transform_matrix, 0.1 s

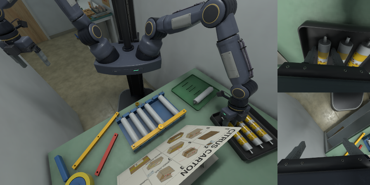R 341 -391 1129, 0 0 -100, 0 100 0, 110. L 540 530 824, 25 8 -97, -32 95 0, 44. Base. Camera 810 135 1454, -63 -8 -78, -1 100 -9
right matrix: -1.000 0.000 -0.002 0.341 0.000 1.000 0.001 -0.391 0.002 0.001 -1.000 1.129; gripper: 0.110
left matrix: -0.914 -0.323 0.247 0.540 -0.313 0.946 0.081 0.530 -0.260 -0.004 -0.966 0.824; gripper: 0.044
base: 0.000 0.000 0.000

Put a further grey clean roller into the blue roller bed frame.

right matrix: -1.000 0.000 -0.001 0.342 0.000 1.000 0.001 -0.391 0.001 0.001 -1.000 1.130
left matrix: -0.913 -0.323 0.248 0.540 -0.312 0.947 0.081 0.530 -0.261 -0.003 -0.965 0.827
